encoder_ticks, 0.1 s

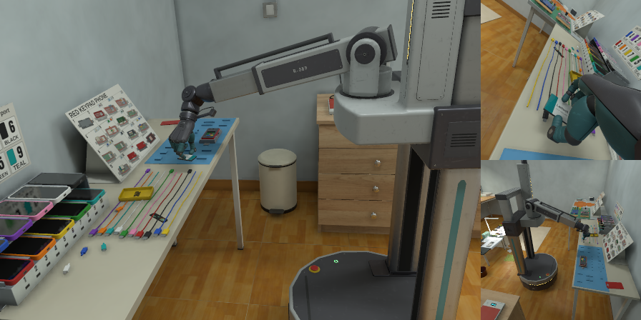R joints 18 75 158 40 -77 -97, 657 -73 835, -1 3 -100, 35 94 3, 12, tips 17 25 104, 18 70 106, 6 32 72, -8 29 66, -17 31 58. Torso joints 701. Base. Camera 306 1245 1405, 11 -91 -40, -99 -9 -7
2252,2896,158,2501,1167,943,12,17,25,104,18,70,106,6,32,72,-8,29,66,-17,31,58,701,0,0,2048

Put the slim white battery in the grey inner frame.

2309,2894,148,2507,1218,1002,0,17,28,103,19,64,103,6,32,73,-9,29,64,-16,30,60,701,0,0,2048
